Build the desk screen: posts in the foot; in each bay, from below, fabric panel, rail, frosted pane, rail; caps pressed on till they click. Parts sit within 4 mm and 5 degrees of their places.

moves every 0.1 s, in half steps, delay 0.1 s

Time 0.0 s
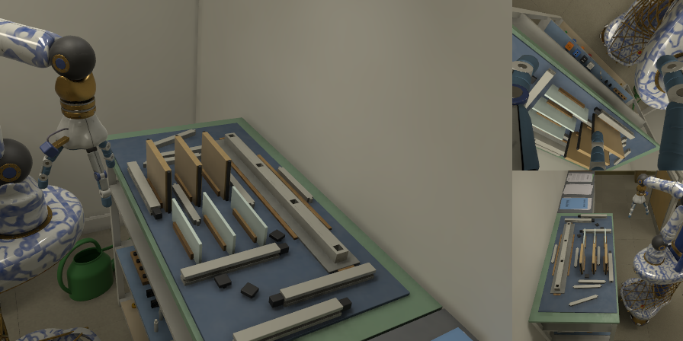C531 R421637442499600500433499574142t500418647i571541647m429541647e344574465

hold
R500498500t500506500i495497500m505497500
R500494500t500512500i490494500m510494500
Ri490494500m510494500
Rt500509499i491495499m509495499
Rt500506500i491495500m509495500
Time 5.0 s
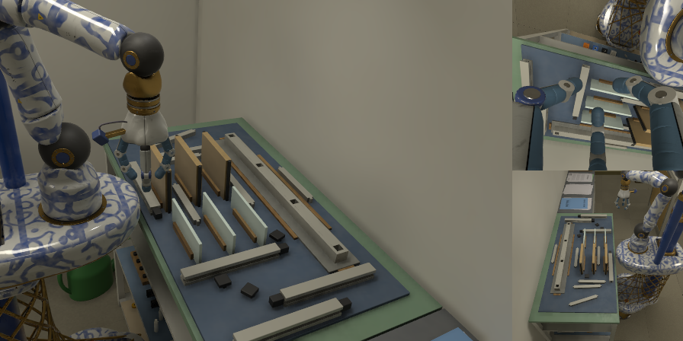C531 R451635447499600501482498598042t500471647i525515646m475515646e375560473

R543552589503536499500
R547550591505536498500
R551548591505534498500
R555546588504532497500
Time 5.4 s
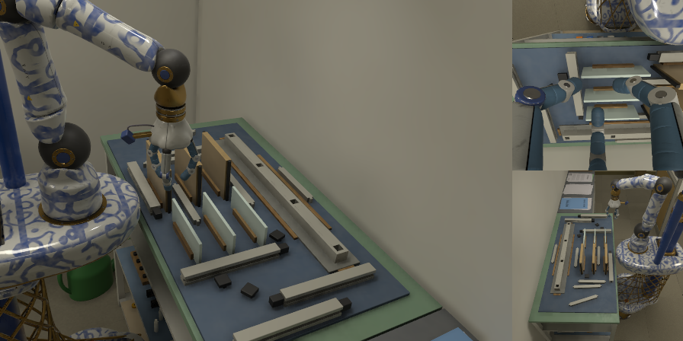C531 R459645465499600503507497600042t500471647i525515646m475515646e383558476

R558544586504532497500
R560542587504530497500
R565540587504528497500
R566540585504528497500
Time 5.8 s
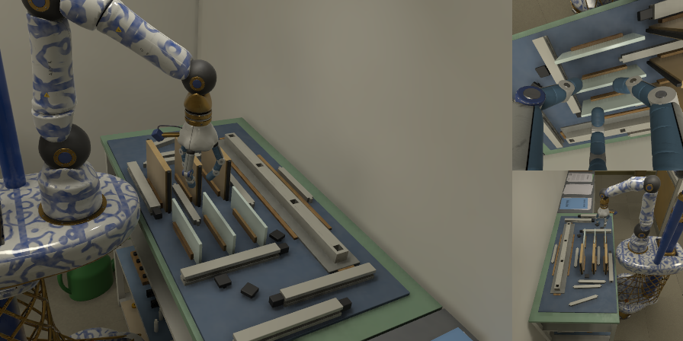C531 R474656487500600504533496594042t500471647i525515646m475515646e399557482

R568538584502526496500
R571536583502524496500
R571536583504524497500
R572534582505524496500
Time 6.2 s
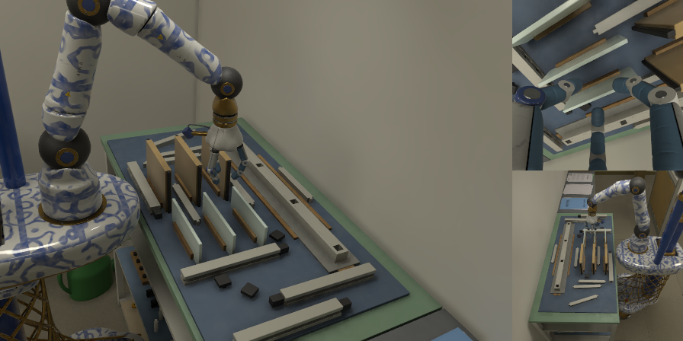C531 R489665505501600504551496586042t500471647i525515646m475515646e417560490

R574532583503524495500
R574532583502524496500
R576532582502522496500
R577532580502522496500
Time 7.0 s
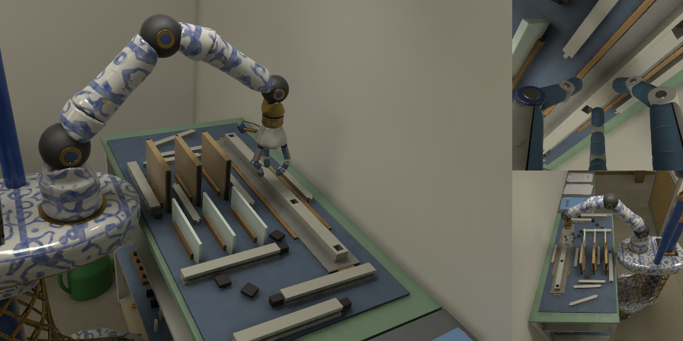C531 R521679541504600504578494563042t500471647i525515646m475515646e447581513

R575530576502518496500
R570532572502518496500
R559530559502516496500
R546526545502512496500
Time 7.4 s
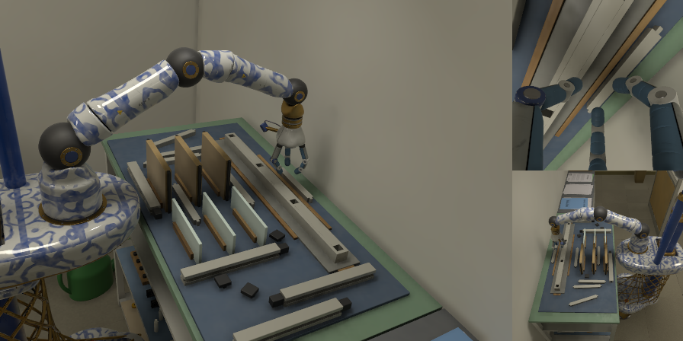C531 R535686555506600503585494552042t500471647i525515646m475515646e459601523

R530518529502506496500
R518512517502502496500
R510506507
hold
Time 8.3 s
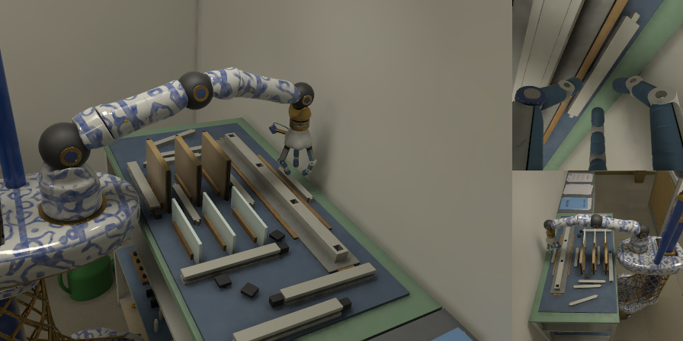C531 R543690563508600504588492546042t500471647i525515646m475515646e465617526

B513500499
B516500499
B514500499
hold
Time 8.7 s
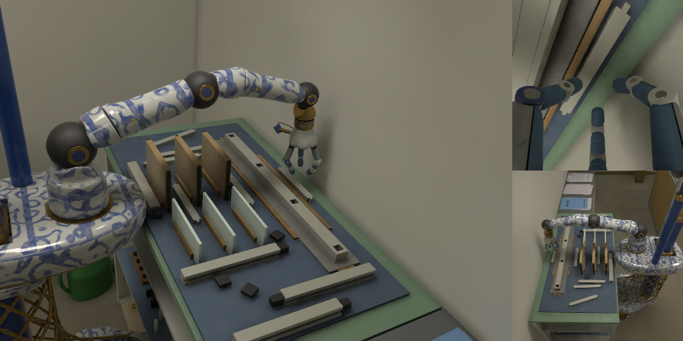C531 R547690564508600504588491546042t500471647i525515646m475515646e470617528

hold
hold
hold
hold
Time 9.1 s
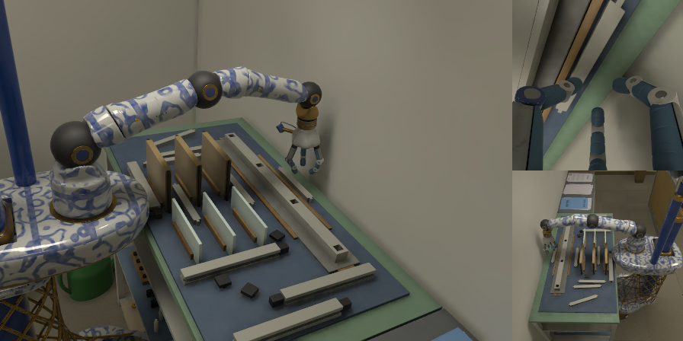C531 R549690565508600504588491546042t500471647i525515646m475515646e471617528

hold
hold
hold
R496504498
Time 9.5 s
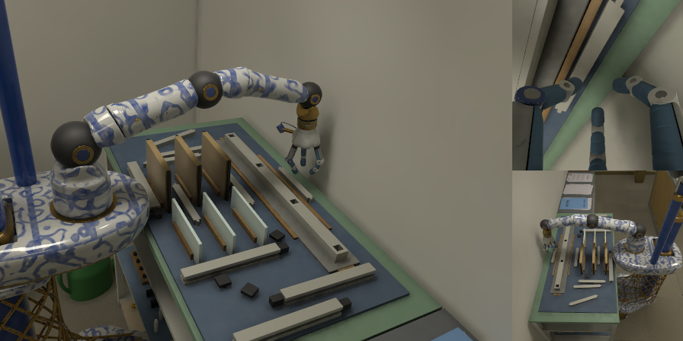C531 R549690565508600504588491546042t500471647i525515646m475515646e471617528

R493510496
R489520494
R487528491500502500500
R487532491
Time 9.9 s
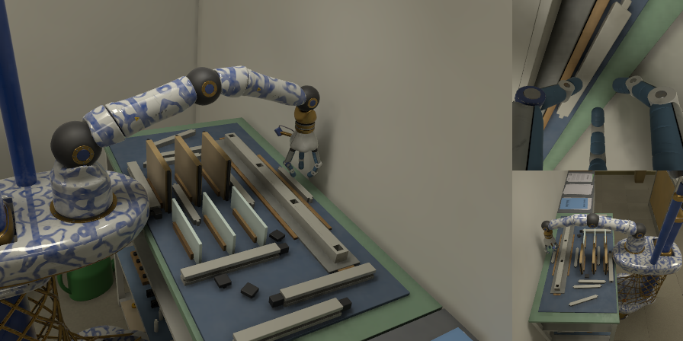C531 R548693564508600504588491546042t500471647i525515646m475515646e470615529

R489530494
R493524496
R496516498
R504508502
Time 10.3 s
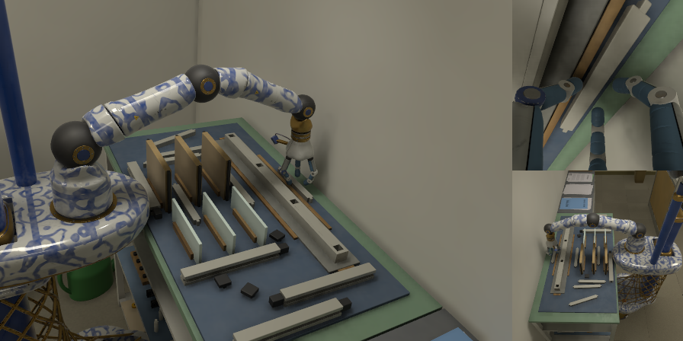C531 R545700563508600504589492545042t500471647i525515646m475515646e469613529

R509504505
R512502504
R512504504t500501499i498499500m502499500
R509510505i496498500m504498500
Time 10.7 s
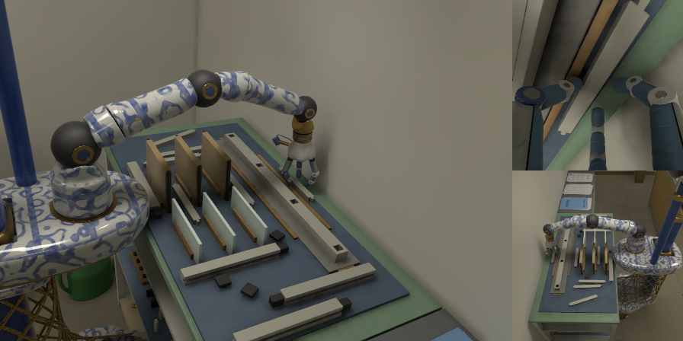C531 R547701564508600503589492545043t500470647i525515646m475515646e470617529

R507518504
R504512502t500500501i496498500m504498500
R502504501t500499500i496498500m504497500
Ri496498500
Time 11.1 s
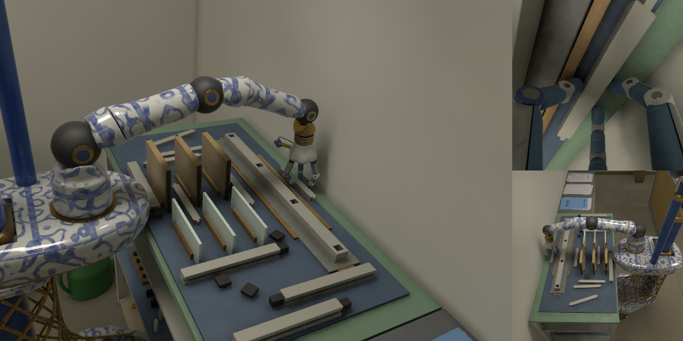C531 R548703564508600503589492545036t500471646i521513646m479513646e472621529

Rt500499500i496497500m504497500
R500502500500500500500i496497500m504498500
Rt500499501i496497500m504498500
Rt500498501i496498500m504498500
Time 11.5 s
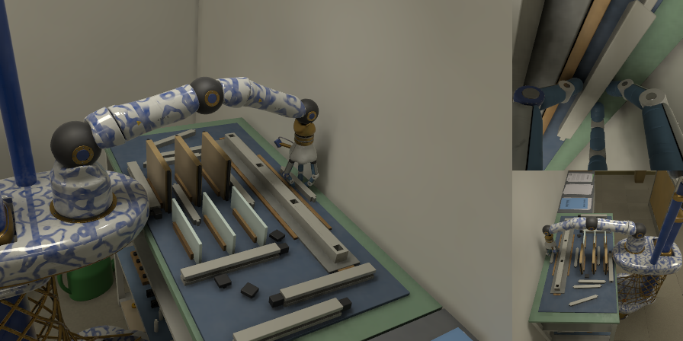C531 R548703564507600503589492545029t500471646i517510646m483510646e472621529

Ri496498500m504498500
Ri496498500m504497500
Ri496497500m504497500
Ri496497500m505497500
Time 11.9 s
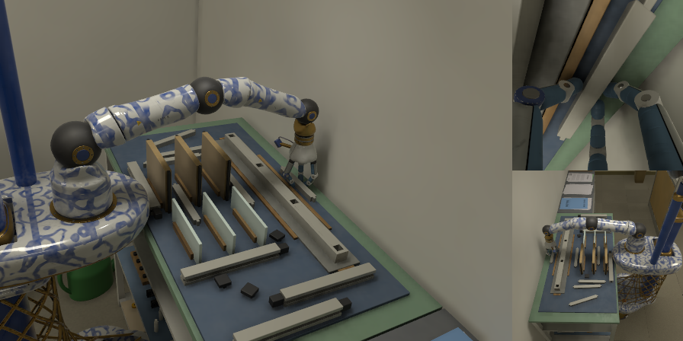C531 R548703564507600503589492545023t500471646i513508647m487508647e472621529

Ri500499500m505497500
Rm505496499
Ri501500499m506496499
Rm506495499
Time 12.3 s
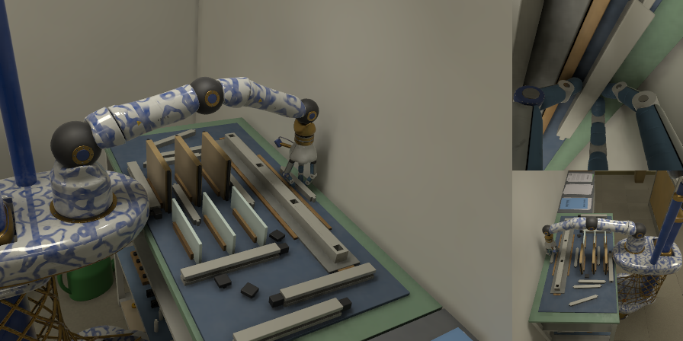C531 R548703564507600503589492545020t500471646i512507647m491506648e472621529

Rt500511496i485491491m515490489
Rt500523490i472483479m527483476
Rt500533483i465479468m534478463
Ri468481469m531480467
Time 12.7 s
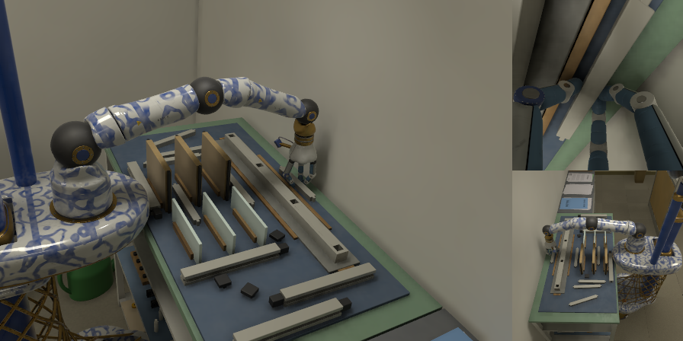C531 R548703564507600503589492545012t500472646i507504644m496504645e472621529

Ri469482470m532480466
R502500501
R502490501500500500500
R498476499t500531484
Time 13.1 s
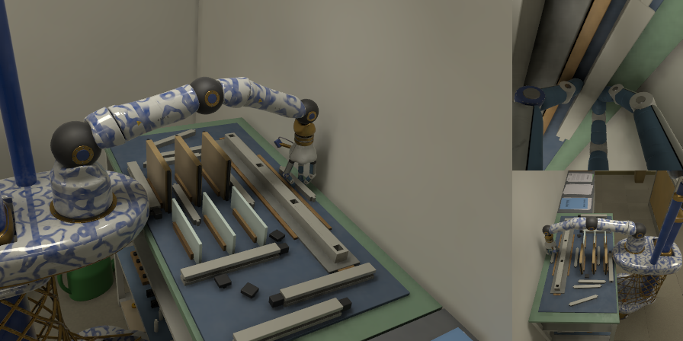C531 R548703564507600503589492545011t500473646i506504644m496504645e472621529

R489460499500502500500
R477446501
R458438502500504500500
R440436502499508502500
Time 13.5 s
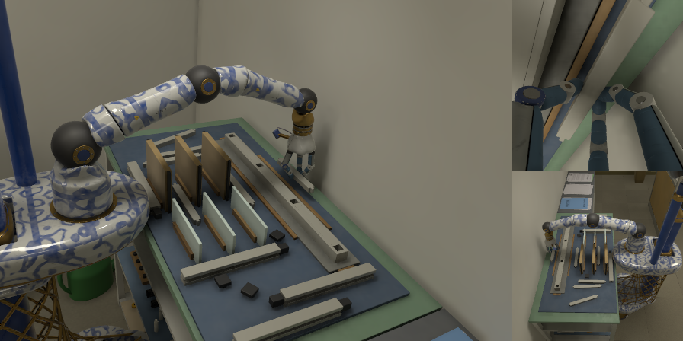C531 R545694564507600503589492544011t500473646i506504644m496504645e469614529

R421438503499510502500
R408444503499510502500
R400448505499512502500
R397450506499512502500
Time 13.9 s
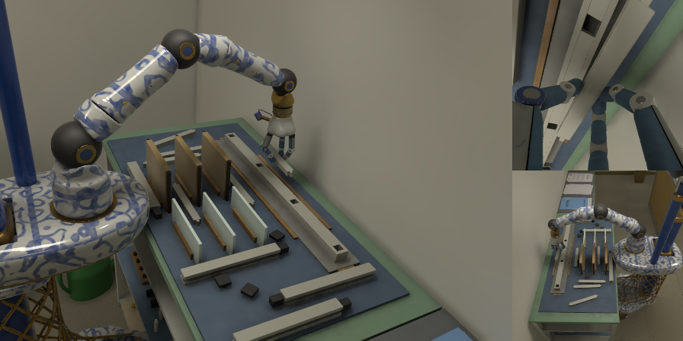C531 R527681565508600503592492537011t500473646i506504644m496504645e456592529

R395450505499512502500
R397448506498512504500
R395452510498514504500
R397456511498514504500
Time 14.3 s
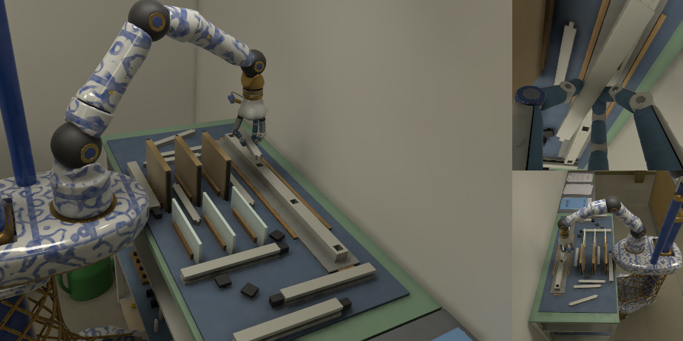C531 R504670566508600502596492528011t500473646i506504644m496504645e438576526

R394464511499514502500
R392474515499514502500
R390484518498516504500
R389492520498516504500
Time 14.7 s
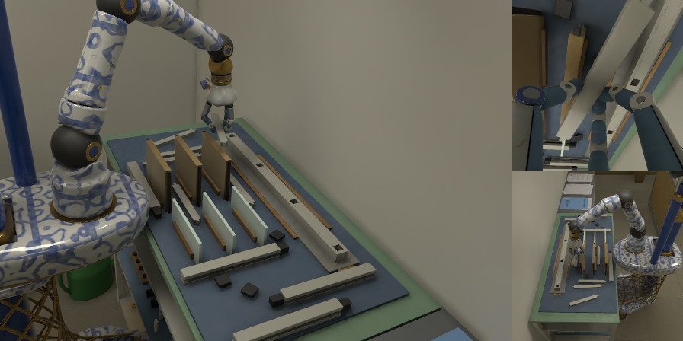C531 R480663569508600501598492518011t500473646i506504644m496504645e422566520

R389496525499518502500
R388498531499518502500
R392498537499518502500
R394500541501520503500
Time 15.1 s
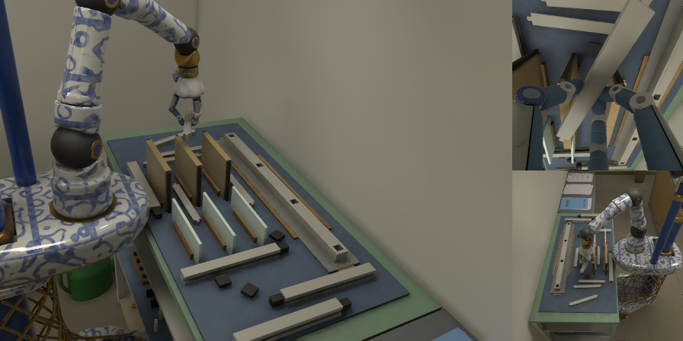C531 R455662575508600500600492504011t500473646i506504644m496504645e412562515

R399508544501520503500
R406516549499520502500
R415530552499520502500e472516544
R424546552501520503500e472522553
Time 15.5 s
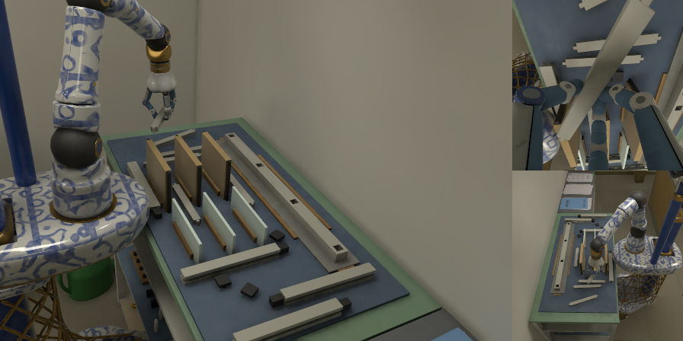C531 R434665585507600498599493489011t500473646i506504644m496504645e406563518

R433562553501518503500
R439574554502518501500
R448578551502516501500
R454578548504514502500
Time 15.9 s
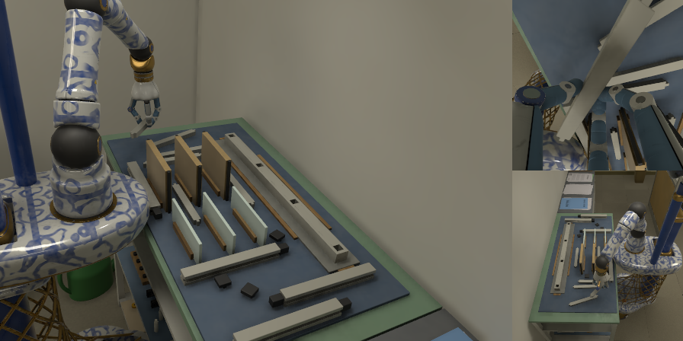C531 R419680597506600497596493475011t500473646i506504644m496504645e400570532

R465570540504512502500
R474556531502510501500
R482540520
R493524510502502501500
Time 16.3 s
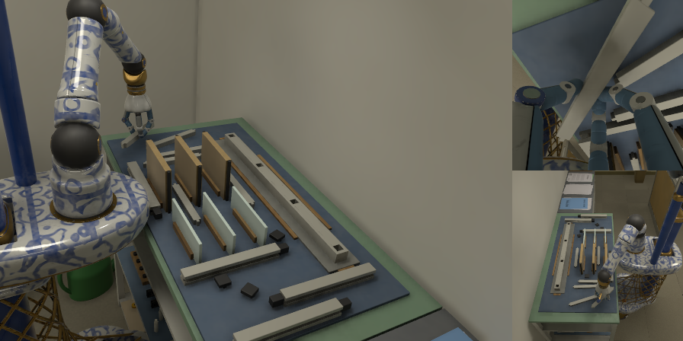C531 R411694605506600496594494466011t500473646i506504644m496504645e396580544

R498510504
hold
hold
hold
hold
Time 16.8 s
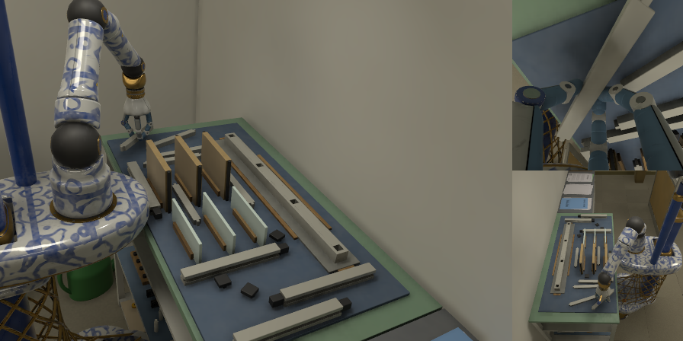C531 R410696606505600497594494466011t500473646i506504644m496504645e395582546

R500506500502500501500
R500514500503500504500
R500522500502500505500
R498528499502498505500
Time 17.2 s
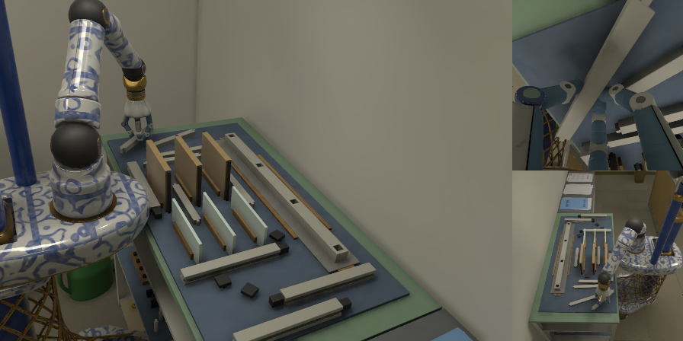C531 R410699606503600498594496465011t500473646i506504644m496504645e396582547

R498524499
R501516498
hold
hold
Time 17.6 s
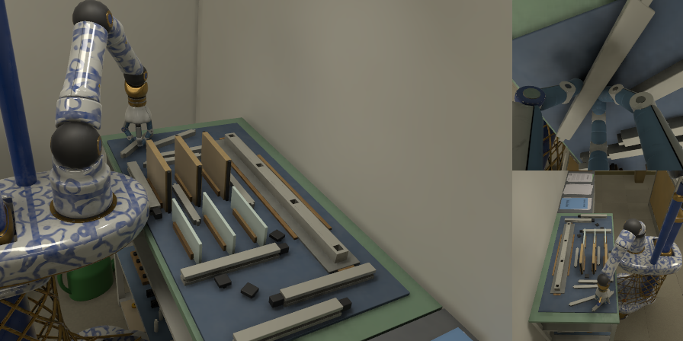C531 R410703606502600499594498466011t500473646i506504644m496504645e397584549

hold
R500502500t500516493i482489487m518488485
R500504500t500499500i499500500m501500500
Ri501500500m499500500
Rt500499500i501501500m499500500
